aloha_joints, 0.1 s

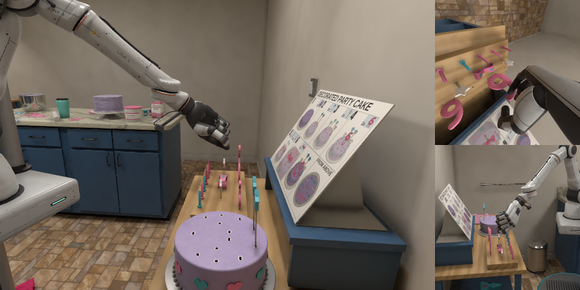R joints -46 19 110 -78 6 -18, 593 455 1055, 89 -3 -46, -20 87 -46, 20, tips 24 37 154, 24 96 157, 9 62 106, -14 57 94, -30 55 85. Torso joints 571. Camera 827 -350 1306, -32 91 -28, 94 33 2
[-0.808, 0.326, 1.926, -1.355, 0.096, -0.308, 0.15, 0.024, 0.037, 0.154, 0.024, 0.096, 0.157, 0.009, 0.062, 0.106, -0.014, 0.057, 0.094, -0.030, 0.055, 0.085, 0.571]

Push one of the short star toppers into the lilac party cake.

[-0.897, 0.390, 1.863, -1.102, 0.175, -0.542, 0.15, 0.024, 0.037, 0.155, 0.025, 0.096, 0.157, 0.009, 0.062, 0.105, -0.014, 0.057, 0.093, -0.030, 0.055, 0.084, 0.571]
